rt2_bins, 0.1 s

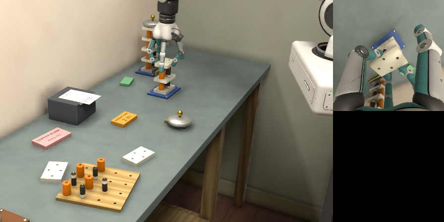R 537 -477 124, 0 0 -100, 93 -37 0, 52, tips 0 -35 146, 89 -29 145, 19 27 146, -19 27 146, -89 -29 145. Camera 437 1116 673, 5 -90 -43, -100 -8 5

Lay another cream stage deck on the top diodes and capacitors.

0 128 128 126 128 128 128 195 128 128 128 128 128 128 128 128 128 128 128 128 128 128 128
